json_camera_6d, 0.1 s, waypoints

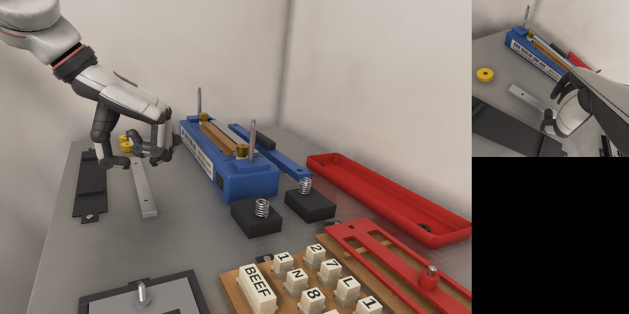R -177 22 553, -5 93 37, 92 -10 38, 16, tips 24 40 154, 24 94 157, 9 61 105, -14 57 94, -30 55 85. Base. Camera 266, 5 -93 -38
{"arm": {"position": [-0.177, 0.022, 0.553], "rotation": [-0.386, -0.362, 0.849, 0.921, -0.100, 0.376], "gripper": 0.016, "thumb": [0.024, 0.040, 0.154], "index": [0.024, 0.094, 0.157], "middle": [0.009, 0.061, 0.105], "ring": [-0.014, 0.057, 0.094], "little": [-0.030, 0.055, 0.085]}, "base": [0.000, 0.000, 0.000]}

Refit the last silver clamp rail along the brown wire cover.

{"arm": {"position": [-0.176, 0.032, 0.557], "rotation": [-0.386, -0.362, 0.849, 0.921, -0.100, 0.376], "gripper": 0.017, "thumb": [0.024, 0.040, 0.154], "index": [0.024, 0.094, 0.156], "middle": [0.009, 0.062, 0.105], "ring": [-0.014, 0.057, 0.092], "little": [-0.030, 0.055, 0.085]}, "base": [0.000, 0.000, 0.001]}
